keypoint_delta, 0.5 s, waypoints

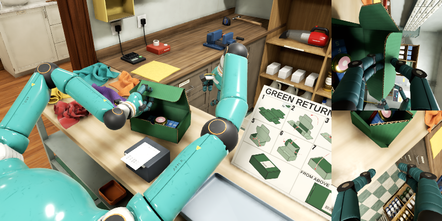R 163 519 887, -21 88 43, -23 -47 85, 50, tips 0 -34 145, 12 33 146, -12 33 147. L -74 522 909, 43 13 89, 5 -99 12, 13, tips 0 17 146, 12 -13 146, -12 -13 146. Base. Camera 1555, -1 55 83, 100 2 0

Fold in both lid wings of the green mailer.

R500500500502503497500499504t500499500i500500500m500500500 L504524507505474507493564485t500527498i500481501m500480500 B500500500
